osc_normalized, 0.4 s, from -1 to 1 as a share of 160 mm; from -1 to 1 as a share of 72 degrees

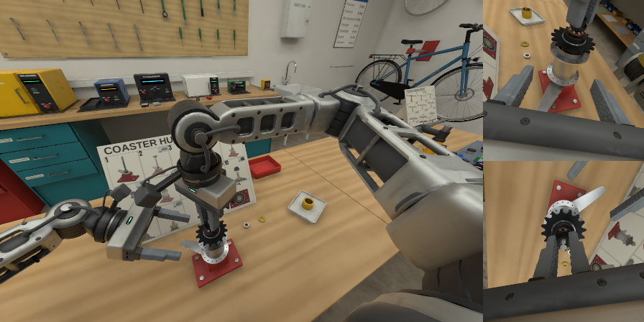R 337 -76 181, 0 0 -100, 88 48 0, 16. L 372 -11 124, -37 -85 -37, -92 40 0, 80. Base. Camera 119 -40 475, 74 -38 -56, -45 -89 0

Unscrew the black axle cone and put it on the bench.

[0.004, -0.003, 0.013, -0.005, -0.001, 0.682, 0.99, 0.000, 0.000, 0.000, 0.000, 0.000, 0.000, -0.45, 0.000, 0.000, 0.000]
